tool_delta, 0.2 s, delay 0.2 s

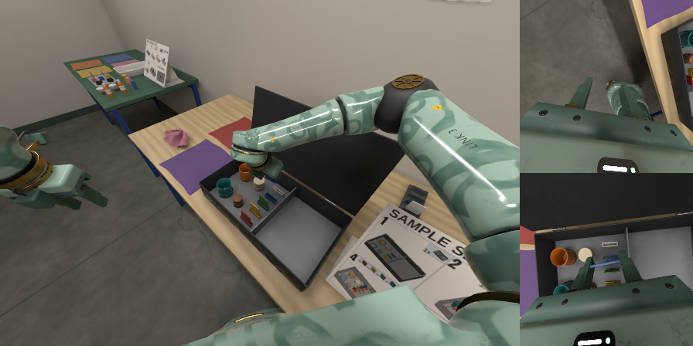R 39 430 389, 31 86 40, 80 0 -60, 45. L -406 352 222, -2 99 17, 99 0 13, 50. Base. Head -12 48. Camera 613, 0 74 67, 100 0 0

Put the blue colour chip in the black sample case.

R475500563494500510494 L500500500 B500500500
